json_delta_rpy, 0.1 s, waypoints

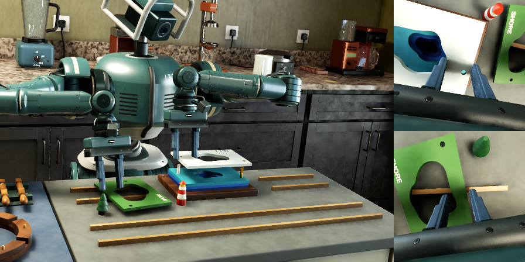R 398 -176 41, 32 5 -95, 16 -99 0, 36. L 349 38 97, 20 0 -98, 0 -100 0, 42. Base. Camera 1707 -528 537, -89 39 -25, 38 92 8

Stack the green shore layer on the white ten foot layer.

{"right": {"position": {"x": -0.2, "y": 0.5, "z": -13.0}, "rotation": {"roll": 0.0, "pitch": 0.0, "yaw": -0.1}}, "left": {"position": {"x": 0.9, "y": -3.7, "z": -12.2}, "rotation": {"roll": 0.0, "pitch": -0.2, "yaw": -1.5}, "grip": 0.33}, "base": {"forward": 0.6, "left": 0.4, "turn_left": 0.0}}
